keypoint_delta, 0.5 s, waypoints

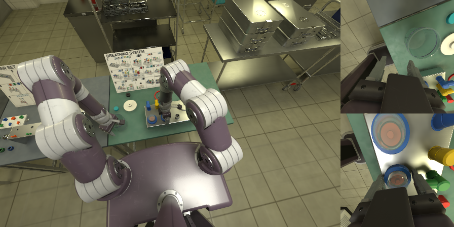R -30 820 408, -1 100 1, -24 -1 97, 78. L -333 746 288, 0 100 1, 32 -1 95, 60. Base. Camera 889, 0 88 47, 100 0 0

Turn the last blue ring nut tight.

R499500500524500510477499491 L500500500 B500500500
